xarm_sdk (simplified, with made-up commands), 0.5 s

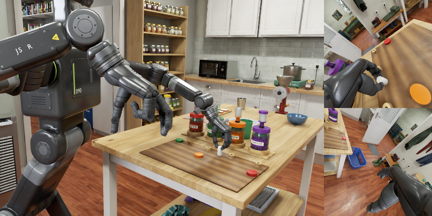R 416 -364 315, 0 0 -100, 97 26 0, 91, tips 15 -6 124, 24 100 125, 6 100 125, -10 41 66, -21 39 60. L 575 317 52, 0 0 -100, -94 34 0, 14, tips 15 -33 124, 25 -62 125, 7 -62 125, -10 -40 60, -20 -39 54. Base. Camera 596 -880 480, -24 95 -21, 97 25 3
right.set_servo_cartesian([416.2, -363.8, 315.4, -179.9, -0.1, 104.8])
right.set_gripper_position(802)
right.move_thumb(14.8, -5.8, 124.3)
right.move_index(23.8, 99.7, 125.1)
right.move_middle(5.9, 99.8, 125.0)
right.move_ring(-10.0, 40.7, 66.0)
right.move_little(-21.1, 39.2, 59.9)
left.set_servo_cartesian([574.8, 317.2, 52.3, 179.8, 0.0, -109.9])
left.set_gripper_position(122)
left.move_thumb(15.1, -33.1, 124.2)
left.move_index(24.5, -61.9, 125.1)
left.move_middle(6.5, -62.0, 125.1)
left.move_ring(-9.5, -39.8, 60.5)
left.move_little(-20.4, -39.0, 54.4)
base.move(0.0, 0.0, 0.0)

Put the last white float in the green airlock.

right.set_servo_cartesian([416.3, -363.7, 315.4, -180.0, -0.1, 104.8])
right.set_gripper_position(807)
right.move_thumb(14.8, -6.1, 124.6)
right.move_middle(6.3, 100.3, 125.0)
right.move_ring(-10.1, 40.7, 65.7)
right.move_little(-20.9, 39.2, 60.0)
left.set_servo_cartesian([565.7, 373.1, 127.2, 180.1, -0.3, -102.9])
left.set_gripper_position(0)
left.move_thumb(16.3, -47.6, 119.5)
left.move_index(23.0, -54.5, 122.7)
left.move_middle(6.2, -54.4, 122.2)
left.move_ring(-10.4, -40.7, 56.8)
left.move_little(-20.8, -40.0, 52.1)
base.move(-0.1, 0.0, 0.0)
